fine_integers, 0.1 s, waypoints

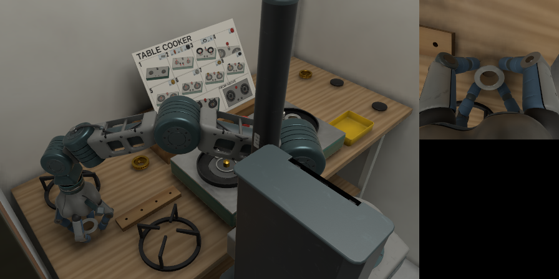R -347 515 27, 0 0 -100, -83 55 0, 52, tips 0 -36 157, 36 0 157, 0 35 157, -35 0 157. Base. Camera -474 -173 832, 49 59 -64, 76 -65 -2
-34732,51469,2730,-14821,27693,-37,5188,0,-3579,15706,3645,0,15672,0,3509,15723,-3545,0,15701,0,0,0

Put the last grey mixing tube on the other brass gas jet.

-34728,51467,2730,-14827,27708,60,4485,0,-3179,15707,3279,0,15687,0,3246,15741,-3119,0,15717,-23,0,-8
